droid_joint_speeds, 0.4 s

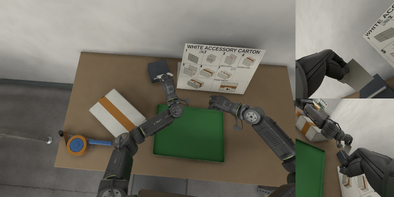R joints 58 61 -70 101 110 -36 -45, 527 -167 188, 16 31 -94, 43 84 34, 0, tips 12 34 104, 18 42 106, 3 41 105, -10 42 102, -23 75 92. L joints 39 8 -57 78 -55 -74 85, 660 74 190, 76 32 -57, -53 -22 -82, 0, tips 14 -37 102, 18 -43 106, 4 -44 104, -10 -36 99, -23 -40 92. Torso joints 741. Base. Camera 231 115 1066, 32 5 -95, 13 -99 0

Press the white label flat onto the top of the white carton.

[0.17, -0.69, -0.07, -0.64, -0.20, -0.05, 0.10, 1.00, 0.000, 0.000, 0.000, 0.000, 0.000, 0.000, 0.000, 0.000, 0.000, 0.000, 0.000, 0.000, 0.000, 0.000, 0.000, -0.10, 0.18, -0.05, 0.50, 0.10, 0.07, -0.27, 1.00, 0.000, 0.000, 0.000, 0.000, 0.000, 0.000, 0.000, 0.000, 0.000, 0.000, 0.000, 0.000, 0.000, 0.000, 0.000, 0.000, 0.000, 0.000, 0.000]
